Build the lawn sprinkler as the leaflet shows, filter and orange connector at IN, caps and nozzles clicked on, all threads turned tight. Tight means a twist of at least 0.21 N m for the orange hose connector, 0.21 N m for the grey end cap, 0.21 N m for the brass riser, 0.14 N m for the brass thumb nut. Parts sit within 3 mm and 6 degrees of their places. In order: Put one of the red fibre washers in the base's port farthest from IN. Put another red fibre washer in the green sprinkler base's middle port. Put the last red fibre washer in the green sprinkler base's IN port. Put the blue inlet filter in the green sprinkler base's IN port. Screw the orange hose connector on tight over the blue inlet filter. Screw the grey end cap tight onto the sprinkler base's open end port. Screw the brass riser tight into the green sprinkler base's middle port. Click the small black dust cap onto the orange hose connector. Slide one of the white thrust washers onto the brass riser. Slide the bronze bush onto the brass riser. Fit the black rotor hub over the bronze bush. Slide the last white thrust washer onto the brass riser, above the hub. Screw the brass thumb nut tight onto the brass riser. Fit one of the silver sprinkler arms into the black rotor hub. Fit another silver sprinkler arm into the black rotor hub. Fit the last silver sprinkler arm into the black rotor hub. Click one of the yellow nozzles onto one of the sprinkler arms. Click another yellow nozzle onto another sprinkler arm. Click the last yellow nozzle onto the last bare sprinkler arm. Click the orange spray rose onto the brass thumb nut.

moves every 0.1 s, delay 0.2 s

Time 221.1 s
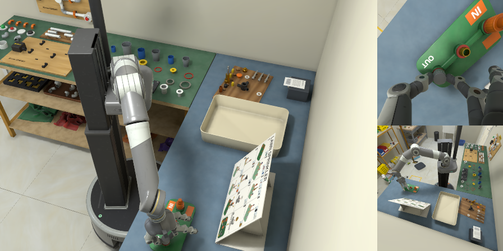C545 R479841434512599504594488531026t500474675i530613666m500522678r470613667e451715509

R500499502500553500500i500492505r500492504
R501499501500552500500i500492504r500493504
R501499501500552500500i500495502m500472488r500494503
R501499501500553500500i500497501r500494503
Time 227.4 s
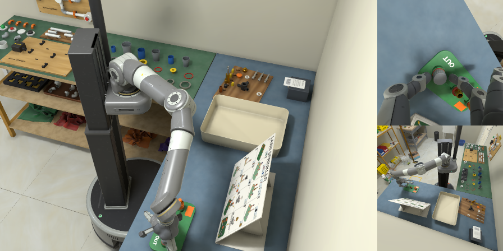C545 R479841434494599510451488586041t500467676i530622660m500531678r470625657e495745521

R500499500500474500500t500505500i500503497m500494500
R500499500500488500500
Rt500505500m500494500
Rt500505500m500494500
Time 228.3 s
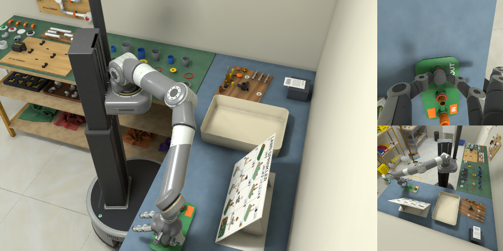C545 R479841434489599506412488545028t500472676i530621660m500524679r470625657e495740523

R500499500500519500500t500521492i500493505m500469486r500492506
R500499500500527500500i500496503r500492506
R500499500500530500500i500499501r500492506
R500499500500524500500t500520493r500492505
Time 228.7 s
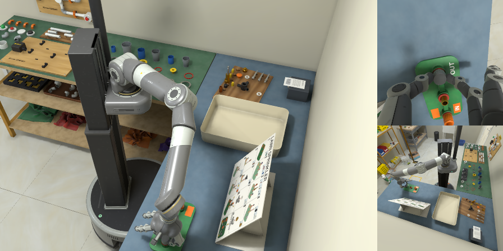C545 R479841434490599507418488557026t500474675i530610669m500523678r470617663e495741522

R500499500500512500500i500501499r500492505
Rr500492505
Rm500468486r500492505
Ri500497502r500493504
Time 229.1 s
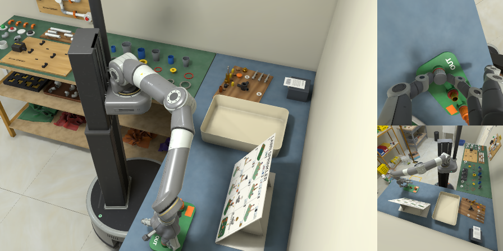C545 R480841434493599510440488579025t500474675i530608670m500523678r470607670e495744521

Rt500510497i500498501m500483494r500499500
Rt500500499i500500501m500499500r500504497
Rt500498500m500501500
Rt500497500m500502500r500504498
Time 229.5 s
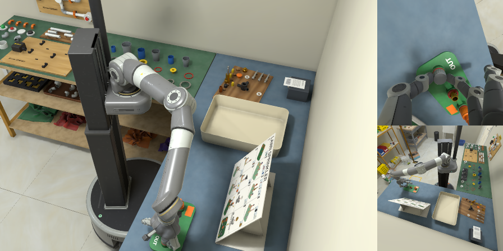C545 R480841434493599510440488579026t500474675i530606671m500523678r470600675e495744521

Rt500497500m500503499
Rt500495500i500505496m500505499r500506496
Ri500505496m500505500r500512492
Rt500498500i500513490r500515489
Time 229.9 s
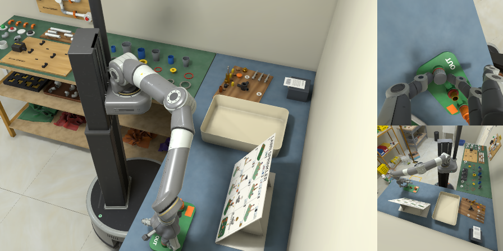C545 R479841434493599510441488580032t500471675i530607671m500526678r470605671e495744521

Rr500513490
Ri500512491r500509493
R500494500
R500484500t500500501i500505496r500503498
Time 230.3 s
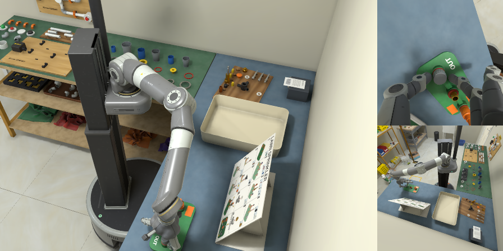C545 R479841434493599510441488580039t500468675i530613667m500530678r470619662e495744521

R502470506500494499500t500504501i500508493m500496500r500501499e506483509
R505458517501483498500e510467518
R509456531502474498500t500504499i500504496m500492498r500499500
R513464545503469497500t500502500i500502498m500498500r500501498
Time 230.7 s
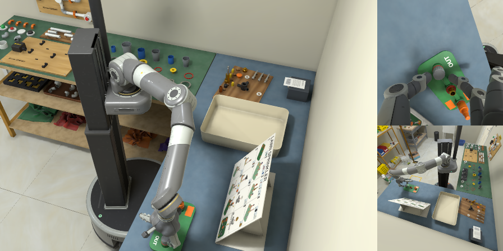C545 R480834434493599510438488578039t500468676i530620661m500530678r470624658e496740523

R516473554503466497500i500502498r500503497
R517478558503465497500i500504496
R517481560504465497500r500505496
R518483560504465496500i500504496r500505496
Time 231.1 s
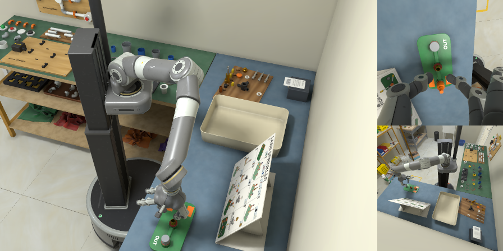C545 R485818452494599509410491542031t500472676i530621660m500525678r470620661e502718539

R518485560503464496500
R518487561503464497500i500505496r500501499
R518488562503465497500r500501499
R518489561503465497500i500503497
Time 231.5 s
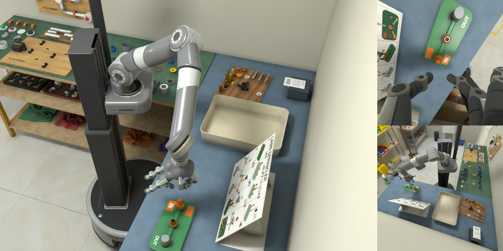C545 R493810478496600509401496490031t500472676i530622660m500526678r470624658e500697560

R518490561503465497500
R519491561503465496500
R518492560503465496500
R518493560503465496500
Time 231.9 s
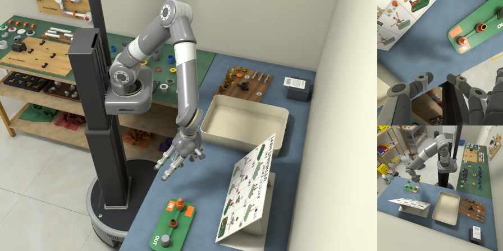C545 R501805505496599509420502440031t500472676i530625656m500526678r470623658e490680579

R518493561502466496500
R518493561502466496500
R517494561502466496500
R518495560502465496500
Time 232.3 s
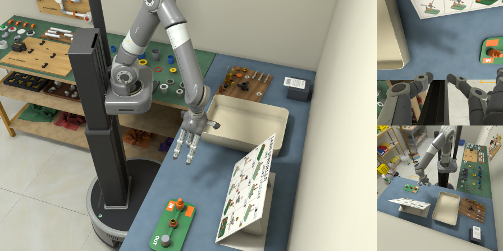C545 R510802532497599510463508408031t500472676i530625656m500526678r470623658e474669590

R518495560502465496500
R518495560502466496500
R518496560502466496500
R518497561502466496500
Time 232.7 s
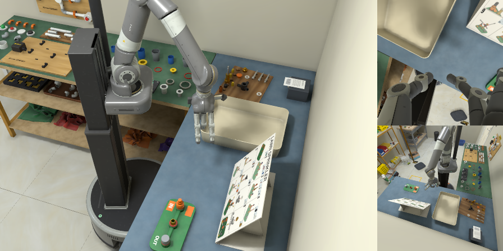C545 R518800559498599510516510402031t500472676i530625656m500526678r470623658e461664595

R518497561502466496500
R518498561502466495500
R518499560501466495500
R518499560501465496500
